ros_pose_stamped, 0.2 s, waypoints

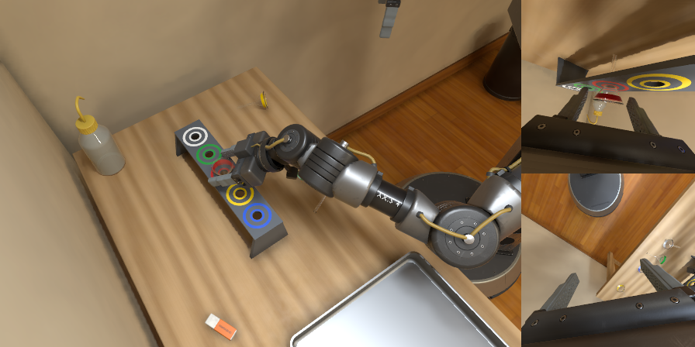R 457 17 293, 0 0 -100, 0 100 0, 110. L 775 317 104, 82 -10 -56, 14 99 3, 70. Camera 589 790 802, 12 -55 -83, -99 -14 -4
right_pose: {position: {x: 0.4567, y: 0.0175, z: 0.2933}, orientation: {x: 0.000, y: -1.000, z: 0.000, w: 0.000}}
right_gripper: {position: 0.1100}
left_pose: {position: {x: 0.7748, y: 0.3169, z: 0.1035}, orientation: {x: 0.070, y: 0.881, z: -0.019, w: 0.467}}
left_gripper: {position: 0.0697}

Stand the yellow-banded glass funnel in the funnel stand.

right_pose: {position: {x: 0.4566, y: 0.0176, z: 0.2933}, orientation: {x: 0.000, y: -1.000, z: 0.000, w: 0.000}}
left_pose: {position: {x: 0.7748, y: 0.3169, z: 0.1037}, orientation: {x: 0.070, y: 0.881, z: -0.019, w: 0.467}}
left_gripper: {position: 0.0698}
